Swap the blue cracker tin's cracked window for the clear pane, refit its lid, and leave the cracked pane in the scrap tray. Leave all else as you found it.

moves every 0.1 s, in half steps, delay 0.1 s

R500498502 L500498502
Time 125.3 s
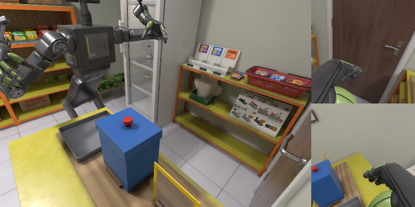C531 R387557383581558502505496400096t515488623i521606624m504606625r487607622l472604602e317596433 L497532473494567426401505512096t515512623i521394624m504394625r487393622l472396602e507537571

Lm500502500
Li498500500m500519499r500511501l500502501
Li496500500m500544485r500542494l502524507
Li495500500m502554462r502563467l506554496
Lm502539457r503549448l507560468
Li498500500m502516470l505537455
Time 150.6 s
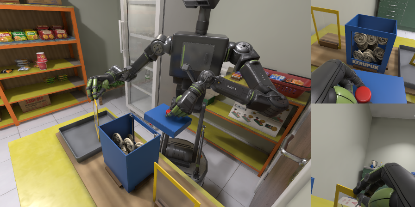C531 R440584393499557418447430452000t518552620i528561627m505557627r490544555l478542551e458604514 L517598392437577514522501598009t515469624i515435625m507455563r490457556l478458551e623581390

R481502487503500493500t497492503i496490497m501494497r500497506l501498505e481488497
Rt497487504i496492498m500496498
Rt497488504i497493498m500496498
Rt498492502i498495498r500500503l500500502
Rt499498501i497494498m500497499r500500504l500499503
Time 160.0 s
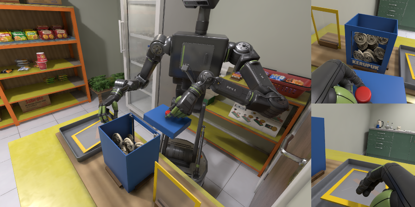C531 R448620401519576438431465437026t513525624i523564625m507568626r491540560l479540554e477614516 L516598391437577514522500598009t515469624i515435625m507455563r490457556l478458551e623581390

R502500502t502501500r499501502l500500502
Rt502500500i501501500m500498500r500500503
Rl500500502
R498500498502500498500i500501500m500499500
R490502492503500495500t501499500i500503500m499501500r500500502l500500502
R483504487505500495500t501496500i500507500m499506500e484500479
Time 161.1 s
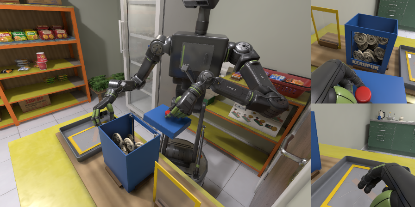C531 R443621397525578442429474434044t515517624i524576625m506577625r490541566l478540559e471613510 L516598391437577514522500598009t515469624i515435625m507455563r490457556l478458551e623581390

R505500503505500493500t500495500i500505500m500505500
R509498506505500495500
R512496510504500497500t500495500i500504500m500504500
R512494512502500498500t500497500
R512492512
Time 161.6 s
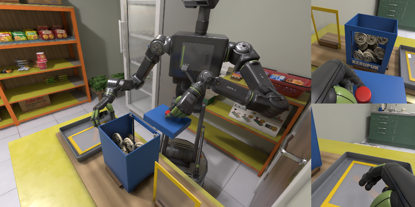C531 R444622398528580446428481433057t515511624i524583625m506583625r490540566l479539560e469613509 L516598391437577514522500598009t515469624i515435625m507455563r490457556l478458551e623581390

R512486510
R509486506t500499500
hold
hold
hold
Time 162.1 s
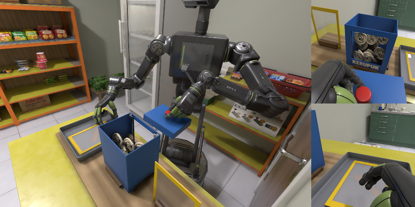C531 R446619400529579447428482433061t515509624i524584625m506585625r490540566l479539560e470613511 L516598391437577514522500598009t515469624i515435625m507455563r490457556l478458551e623581390

hold
hold
R502496502
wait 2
R503482504
R505466503e490498492
R507440503502500500500e479494484
R509416504502500498500e465486474
R514398497503500495500e448478459
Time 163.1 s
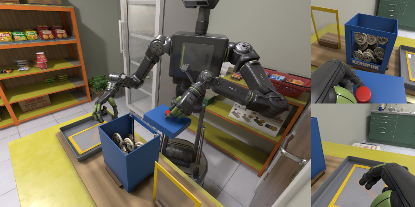C531 R446612400529580447428482433061t515509624i524584625m506585625r490540566l479539560e467612509 L516598391437577514522500598009t515469624i515435625m507455563r490457556l478458551e623581390

R519392490504498491500e436468441
R520390486506498489500e429458428
R521392484506498489500e430448420
R524396475506498489500e439442412
R530400466506498489500e449436404
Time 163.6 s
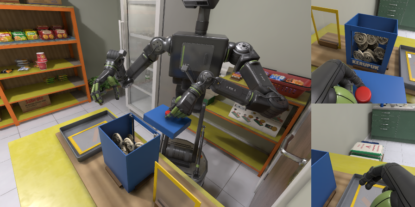C531 R451584397536579450427491432061t515509624i524584625m506585625r490540566l479539560e450602492 L516598391437577514522500598009t515469624i515435625m507455563r490457556l478458551e623581390

R541416448504500491500e468440394
R550438432503500493500e490452392
R558458420501500496500e511466394
R563476413e516468412
R563492411500500498500e517470428
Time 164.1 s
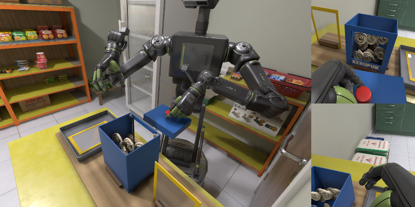C531 R462565381543578454427500432061t515509624i524584625m506585625r490540566l479539560e444588464 L516598391437577514522500598009t515469624i515435625m507455563r490457556l478458551e623581390

R562498409e529478425
R562498409e544488422
R562498409t500501500i500499500e551488425
R562502407t500506500i500497500m500497500r500500499l500500499e554486431
R560506407t500505500i500495500m500495500r500501500e550480440
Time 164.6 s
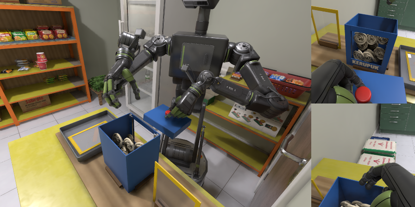C531 R479564355543578455427501431061t515509624i524584625m506585625r490540566l479539560e453581443 L516598391437577514522500598009t515469624i515435625m507455563r490457556l478458551e623581390

R560510405t500505500i500495500m500495500e541468446
R554514407t500509500i500490500m500490500e534460451
R546516410t500504500i500495500m500495500e531456458
R538516420498500498500t500503500i500495500m500495500l500500501e535462461
R528512444t500503500i500495500m500495500r500499500e527474472
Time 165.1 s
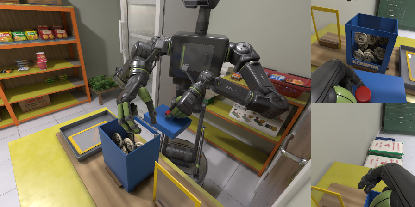C531 R494568329543579455427500431041t515519624i524574625m506575625r490541566l479539559e464571428 L516598391437577514522500598009t515469624i515435625m507455563r490457556l478458551e623581390

R518510468e513478483
R508502486t500504500
R502498498t500502500
Rt500508499i500496499m500496499r500501498l500500498
Rt500503500i500498500m500498500r500501500l500500499
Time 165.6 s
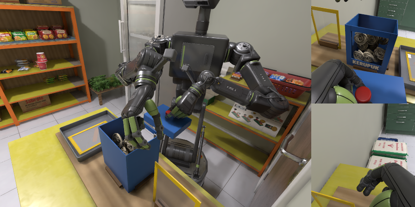C531 R498570320543578455427500431032t515522624i524569625m506570625r490540566l479539560e467566424 L516598391437577514522500598009t515469624i515435625m507455563r490457556l478458551e623581390

R502500500t500499500i500501500m500499500
R507502495t500498500m500502500r500500501l500500501
R515506485t500501500i499500500m500499500
R529512468t500506499i500497499m500497499r500500499l501500500e525480481
R541520456t500502500i500498500m500498500r499500500e534464473
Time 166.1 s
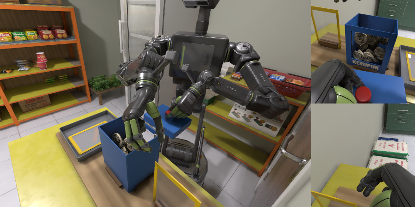C531 R499571318543578454427500431029t515525624i523569625m506568625r490541566l478539560e469566423 L516598391437577514522500598009t515469624i515435625m507455563r490457556l478458551e623581390

R542522453t500505499i500498500m500498500r500500499e538458473
R539524456t500500501m500499501r500499500e540462476
R529528468t500503500m500498500e535474481
R521526480t500500501i500498500m500499500e528488489
R512524488t500505499m500497499e523496492
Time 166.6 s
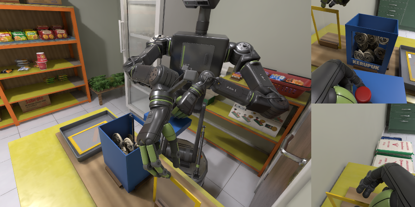C531 R509578306543578455427500431021t515529624i523566625m506565625r490540566l479539559e478557416 L516598391437577514522500598009t515469624i515435625m507455563r490457556l478458551e623581390

R509520494t500499500m500500501e519504494
R506510499m500501500
hold
hold
Rt500504500i500497500m500496500
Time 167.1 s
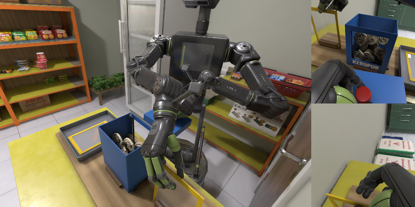C531 R512583304543578454427500431020t515530624i523564625m506564625r490540566l479539559e482557415 L516598391437577514522500598009t515469624i515435625m507455563r490457556l478458551e623581390

hold
Rt500504500i500496500m500496500
Rt500504500i500496500m500495500
hold
Rt500504500i500496500m500495500
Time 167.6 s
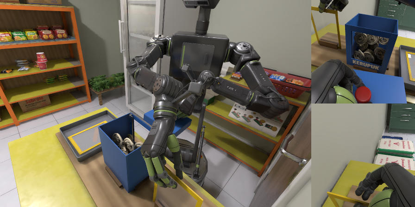C531 R512583304543578454427500431010t515534624i523559625m506559625r490540566l479539559e482557415 L516598391437577514522500598009t515469624i515435625m507455563r490457556l478458551e623581390

Rt500504500i500496500m500495500
Rt500504500i500496500m500495500
Rt500499500i500496500m500496500
Ri500496500m500500499
Rt500506498i500499499m500498498
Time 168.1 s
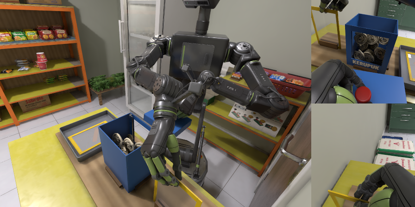C531 R512583304543578454427500431001t515537625i523554625m507553626r490540566l479539559e482557415 L516598391437577514522500598009t515469624i515435625m507455563r490457556l478458551e623581390

Rt501515495i499497498m499495497r500501498l500501498
Rt502521492i498494497m499491496r500500497l500500497
Ri498492497m499490496r500500497
Rm499490495r500500497l501500498
Rr500500497l501501498
